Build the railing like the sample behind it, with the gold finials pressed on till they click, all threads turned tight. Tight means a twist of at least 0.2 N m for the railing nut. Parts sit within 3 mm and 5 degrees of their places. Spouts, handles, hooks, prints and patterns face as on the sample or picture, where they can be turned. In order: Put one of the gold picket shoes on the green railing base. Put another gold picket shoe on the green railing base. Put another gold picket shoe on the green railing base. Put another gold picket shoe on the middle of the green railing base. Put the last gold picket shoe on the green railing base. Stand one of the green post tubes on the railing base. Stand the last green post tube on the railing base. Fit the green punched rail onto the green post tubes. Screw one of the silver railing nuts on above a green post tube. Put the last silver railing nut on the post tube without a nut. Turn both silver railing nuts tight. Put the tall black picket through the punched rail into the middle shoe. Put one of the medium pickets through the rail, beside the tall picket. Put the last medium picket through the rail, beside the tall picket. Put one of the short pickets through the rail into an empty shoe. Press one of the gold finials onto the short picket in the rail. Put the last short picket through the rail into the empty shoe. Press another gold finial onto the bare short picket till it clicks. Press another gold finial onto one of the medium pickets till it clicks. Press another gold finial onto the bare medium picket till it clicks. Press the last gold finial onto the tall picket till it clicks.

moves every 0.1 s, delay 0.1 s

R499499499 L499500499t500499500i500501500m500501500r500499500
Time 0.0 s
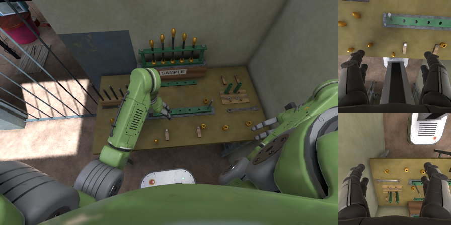C564 R601645302500600500401500489126t518426647i518574647m482574647r482426647e546610255 L480659325500600500599500511126t518574647i518426647m482426647r482574647e452614256

R502505502t500506500i500494500m500494500r500506500 L494500497500498500500t500494500i500506500m500506500r500494500
R505513507t500512500i500489500m500489500r500511500 L486500493500495500500t500488500i500512500m500512500r500488500
R504520516501499500500t500511500i500489500m500489500r500511500 L480501490500491500500t500489500i500511500m500511500r500489500
R501525525501498500500t500509499i500490499m500490499r500510499e510518511 L478502488500486500500t500491500i500511500m500511500r500489500e496500492
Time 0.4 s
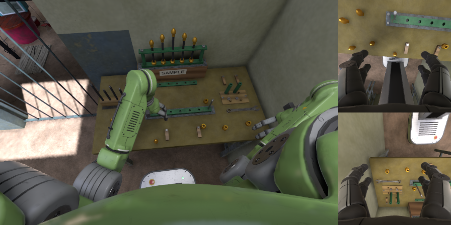C564 R602649304500600500401500489114t518435647i518565647m482565647r482435647e548612257 L476659323500600500599500516113t518564647i518436647m482436647r482564647e451614254

R493523534501498500500t500506500i500489500m500489500r500511500e508510511 L477503488500483500500t500494500i500511500m500511500r500489500e497499493
R483516540502497500500t500505500i500489500m500489500r500511500e505504511 L476502488500483500500t500495500i500511500m500511500r500489500
R473510540t500505500i500488500m500488500r500512500 L476502488501483500500t500495500i500511500m500511500r500489500
R465508536502498499500t500507500i500489500m500489500r500511500 L476502488500483501500t500493500i500511500m500511500r500489500
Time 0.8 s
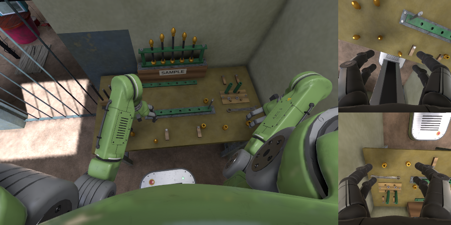C564 R598657320499600501401499485092t518444647i518552647m482552647r482448647e551616262 L466659318501600500592499540091t518556647i518449647m482449647r482551647e448614247

R460507530502497500500t500508500i500489500m500489500r500511500 L476502488500483501500t500492500i500511500m500511500r500489500
R456507523502497501500t500508500i500489500m500489500r500511500 L476503488500483500500t500492500i500511500m500511500r500489500
R453507518502498500500t500509500i500495500m500495500r500505500 L476502488500483500500t500491500i500505500m500505500r500495500
R451507515502498500500t500509500i500496500m500496500r500504500 L477502488499483501500t500491500i500504500m500504500r500496500
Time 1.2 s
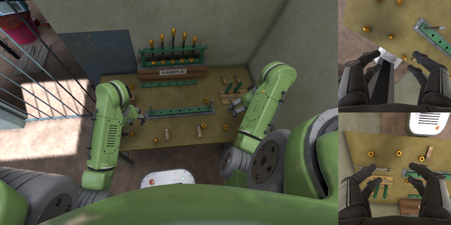C564 R580661333500600502402500482069t518454647i518538647m482538647r482462647e550620265 L456660314501600501578499563068t518546647i518462647m482462647r482538647e447616240

R452506511502497501500t500509500 L479502488499486501500t500491500
R455506508502497501500t500503500i500491499m500491499r500509499 L481502490500491500500t500497500i500509499m500509499r500491499
R464505505t500512498i500478495m500478495r500522495 L487501493500495500500t500489498i500522495m500522495r500478495
R474504503t500503499i500497499m500497499r500503499 L494500497t500496499i500504499m500504499r500496499
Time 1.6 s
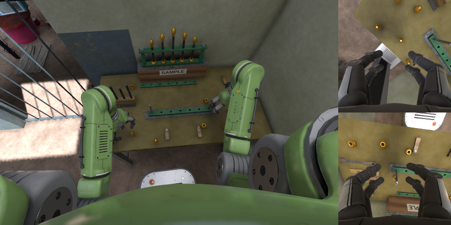C564 R560664338500600504402501478053t518463647i518532646m482532646r482468646e547624264 L447661309501600500565499576053t518537647i518468646m482468646r482532646e447616235

R484502501t500499500i500508501m500508501r500492501 L499500499t500501500i500492501m500492501r500508501
Rt500496501 Lt500504501
hold
hold
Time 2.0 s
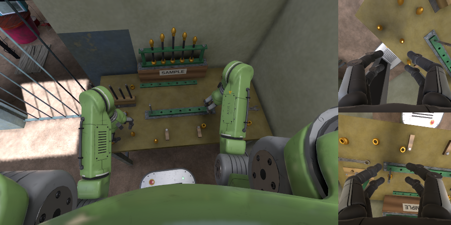C564 R555665339500600505402501478054t518465646i518534646m482534646r482466646e546625263 L446661309500600500564500577053t518535647i518466646m482466646r482534646e448616234

hold
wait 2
R500499499 L500499498
hold
hold
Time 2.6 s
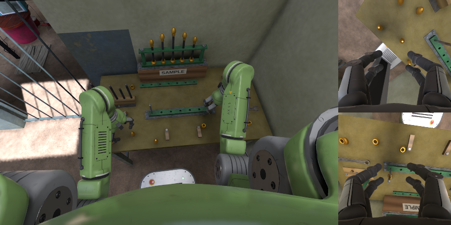C564 R555665339499600505402500478055t518465647i518535646m482535646r482465646e547625263 L446661309500600500564500576055t518536647i518465646m482465646r482535646e448616234

hold
B503497500
B511488499
B521476497
B530466496
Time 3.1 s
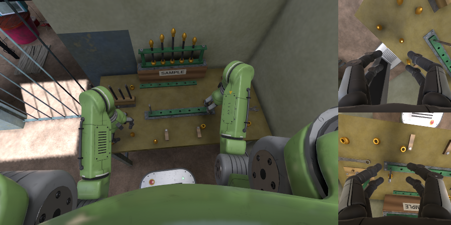C564 R556664340500600505402501478055t518465647i518535646m482535646r482465646e548625265 L447661310501600500564499576055t518536647i518465646m482465646r482535646e449616236

R506504506 B535460496
B536460496
B533463497
B526470497
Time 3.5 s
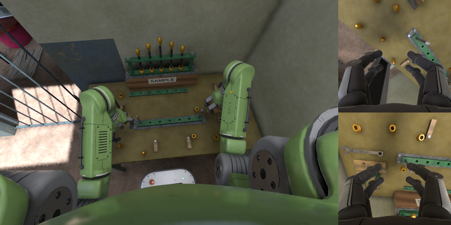C564 R555665339499600505402500478055t518465647i518535646m482535646r482465646e546625263 L446661309500600500564500576055t518536647i518465646m482465646r482535646e447616234

B517480498
hold
hold
hold
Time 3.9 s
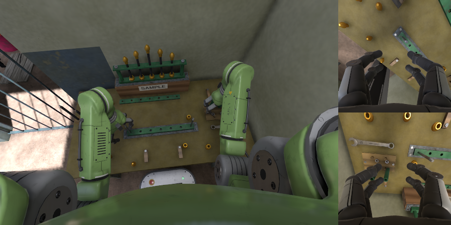C565 R553665337499600504402500478055t518465647i518535646m482535646r482465646e544625260 L445661307500600499564501577055t518536647i518465646m482465646r482535646e445616231

hold
hold
hold
hold
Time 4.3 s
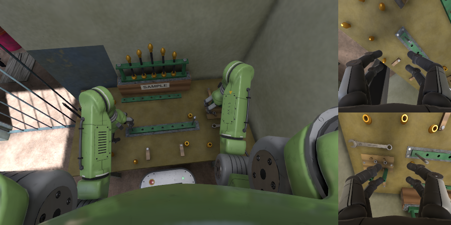C564 R555664340500600505402501478055t518465647i518535646m482535646r482465646e548625264 L447661309500600500564500576055t518536647i518465646m482465646r482535646e449616235

hold
hold
hold
R491503501501499500500 L501502508
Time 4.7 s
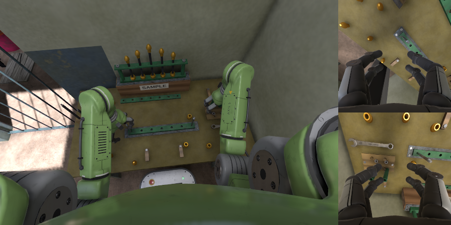C564 R555665339499600505402500478055t518465647i518535646m482535646r482465646e546625263 L446661309500600500564500577055t518536647i518465646m482465646r482535646e447616234

R483509506501497500500 L504505520500501500500
R474515511501493501500 L506510532499504499500
R468520513502490501500 L507515541499508498500
R464522513503489501500 L503517546499511498500
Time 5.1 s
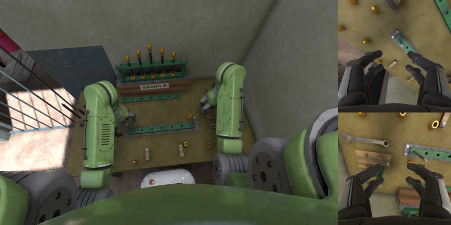C564 R548668342499600506404500473055t518465647i518535646m482535646r482465646e546628265 L448663317501600499566500575055t518536647i518465646m482465646r482535646e447618243

R463525513504488502500 L498517548498514498500
R467531511504487502500 L491515548498515497500
R473536508504487502500 L483514547499516497500
R481538505503489503500 L477513544499516497500
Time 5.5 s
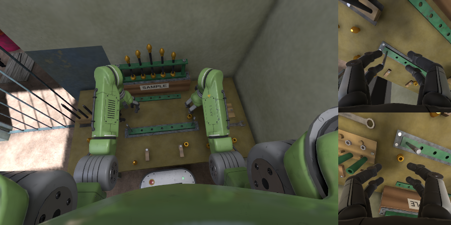C564 R533680348496599509410501456055t518465647i518535646m482535646r482465646e544632266 L447671338503600494580501560055t518536647i518465646m482465646r482535646e447618265

R489537502503490503500 L471514541498515498500
R496530500 L466517535498515498500
R500521499 L462519529498515499500
R501510499 L459522523499511499500
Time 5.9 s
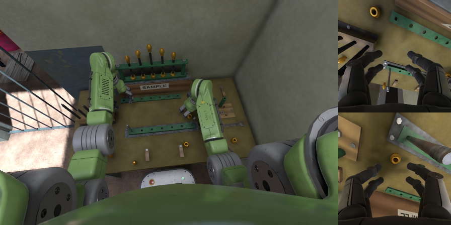C564 R527697349492599512417500444055t518465647i518535646m482535646r482465646e544637265 L433679357505599487593500537055t518536647i518465646m482465646r482535646e440613291

L459525517500507499500
R500499499 L464528512501504500500
L472530508
L484528504
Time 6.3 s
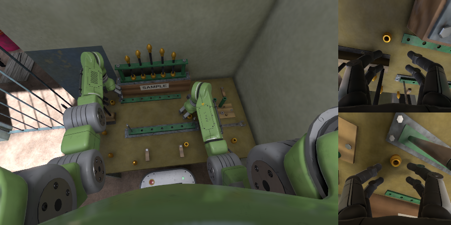C564 R527698349492599512417500444055t518465647i518535646m482535646r482465646e544637265 L419689364505599484596499528055t518536647i518465646m482465646r482535646e434610300

L494522500
L499512499
hold
hold
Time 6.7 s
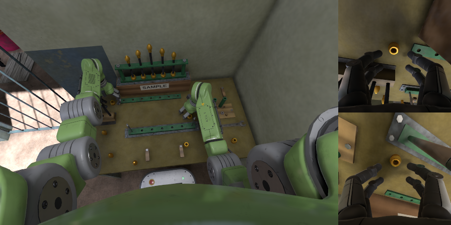C564 R527698349492599512417500444055t518465647i518535646m482535646r482465646e544637265 L415699365505599485596500528055t518536647i518465646m482465646r482535646e431610304

L500499498
hold
R500501499t500503500i500497500m500497500r500503500 L500501498t500497500i500503500m500503500r500497500
R499510498500499500500t500508500i500492500m500492500r500508500 L500509497t500491500i500508500m500508500r500492500
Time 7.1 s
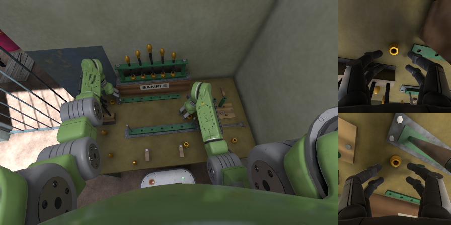C564 R527698349491599512417500444055t518465647i518535646m482535646r482465646e544637265 L414699366505599486596500528055t518536647i518465646m482465646r482535646e431611304

R498518497t500512500i500488500m500488500r500512500 L499516497500501500500t500488500i500512500m500512500r500488500
R499516498t500512500i500488500m500488500r500512500 L499514498t500487500i500512500m500512500r500488500
R500510499t500512500i500488500m500488500r500512500 L500508499t500488500i500512500m500512500r500488500
R500505499t500503499i500497499m500497499r500503499 L500504498t500497499i500504499m500504499r500496499
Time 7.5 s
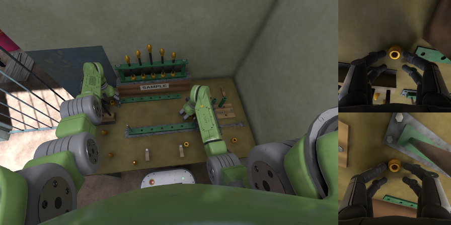C564 R526704349492599512418500443032t518476647i518525646m482525646r482475646e544638265 L414704365505599485596500527032t518523647i518476647m482476647r482524647e430610306

Rt500507498i500489497m500490497r500510497 Lt500493497i500510497m500509497r500491497
Rt500513495i500480493m500483493r500517493 Lt500487494i500519492m500516493r500484493
R500500498t500517493i500476490m500480491r500520491 L501499498t500483493i500523490m500520491r500480491
R500492498500498500500i500478491m500487494r500513494 L502491498500499500500t500484494i500523491m500514494r500486494
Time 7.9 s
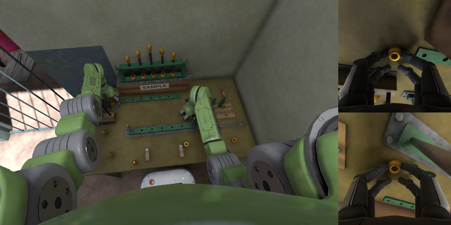C564 R526705349492599512418500443025t518480646i518520646m482512643r482488643e544638266 L414705365504599486596500527024t518520646i518479646m482488643r482512643e430610307

R499482497500496500500t500519493i500476490m500491496r500509496 L505482498500498500500t500482494i500525491m500509497r500491497
R495474491501491500500t500513496i500483494m500498500r500502500 L515476496500495500500
R490474483500485500500t500509498i500489497m500504503r500496503 L528476494500490500500t500483493
R485482477500483500500t500510497i500486496m500501501r500499501 L539483492500487500500
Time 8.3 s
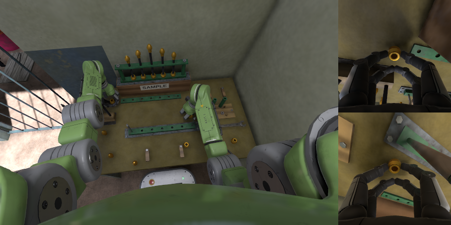C564 R525699347491599512422501437024t518481646i518520646m482506641r482494641e544637262 L417699364505599486595500531023t518519646i518479646m482494641r482506641e432612301

R482492474500483500500t500513495i500483494m500497499r500503499 L547490491500486500500
R481500473499482500500t500514495i500480493m500494498r500506498 L550493490499486500500
R482505475499483501500t500516494i500478492m500492497r500508497 L549493488499486500500
R488512482500489501500t500517493i500475490m500491496r500509496 L547493482500485500500
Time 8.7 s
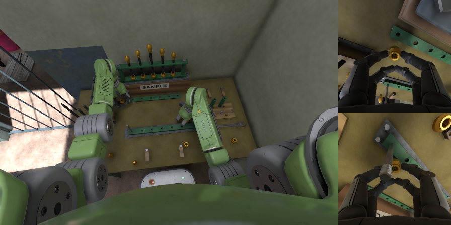C564 R517694337489599509441501419024t518481647i518521646m482507642r482493642e545636257 L436694361507599488587500550023t518518646i518479646m482494642r482506642e441617294

R494516491500496500500t500518493i500474489m500490495r500510495 L544492476500485499500
R498512496500499500500 L540492470500486499500
R500506498 L536493465500486499500
L532493461499486499500
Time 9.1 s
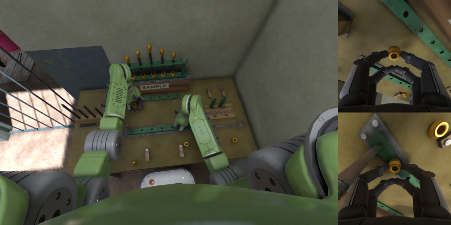C564 R514700332487599508450500413023t518481647i518520646m482506642r482494642e546637254 L455690351509599490573500568023t518518646i518479646m482494642r482506642e448623280

L528493459499486499500
L521498459499486500500
L512504461499488500500
L500514467499493499500
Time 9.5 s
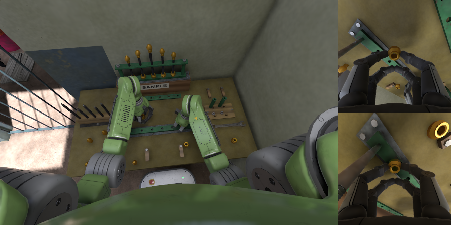C564 R514700332487599508450500413023t518481647i518520646m482506642r482494642e546637254 L468688334512599492557500582023t518518646i518479646m482494642r482506642e450628263

L490522473500497499500
L490524483
L495521493
L498514498499500500500
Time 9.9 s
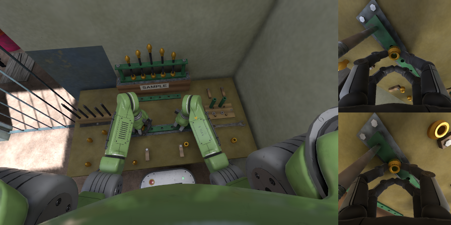C564 R514700333487599508450500413023t518481647i518520646m482506642r482494642e546637255 L466696323513599493551499586023t518518646i518479646m482494642r482506642e448631251

L500507499i500526489
hold
L500501499
hold
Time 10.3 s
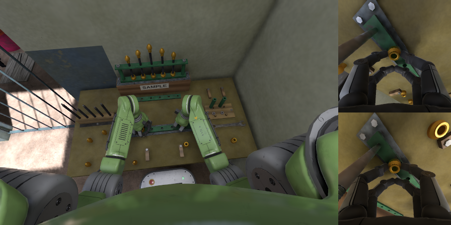C564 R514700332487599508450500413023t518481647i518520646m482506642r482494642e546637255 L465700322513599492550500586023t518518646i518479646m482494642r482506642e448632251

hold
R500502500t500509497i500487496m500495498r500505498 L500502499t500491497i500513496m500504498r500496498
R500503500t500499500i500499500m500499500r500501500 Lt500501500i500501500m500501500r500499500
Ri500501500m500501500r500499500 L500502499500500500500i500499500m500499500r500501500
Rt500499500i500502500m500502500r500498500 Lt500501500i500498500m500498500r500502500
Rt500499500i500503501m500502500r500498500 Lt500501500i500497501m500498500r500502500
R501500499t500498500i500504501m500503500r500497500 L500500499t500502500i500496501m500497500r500503500
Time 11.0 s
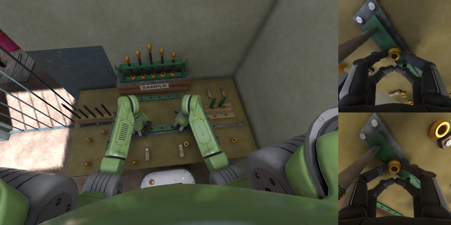C564 R513700333487599508450500413027t518479647i518521645m482507643r482492642e545637255 L465700323513599493550500586026t518521647i518479646m482492642r482508642e448632251

R501490499500499500500t500492499i500511501m500514502r500486502 L499489500t500508500i500489501m500486503r500514503
R504479499500497500500t500486499i500518500m500522503r500478503 L499475501500499500500t500511500i500485501m500482504r500518504
R514472499501493500500t500489500i500513500m500522503r500478503 L498463503501492501500t500507500i500492500m500484503r500517503
R526474498500489500500i500505500 L498456504501486502500t500502500i500499500m500490502
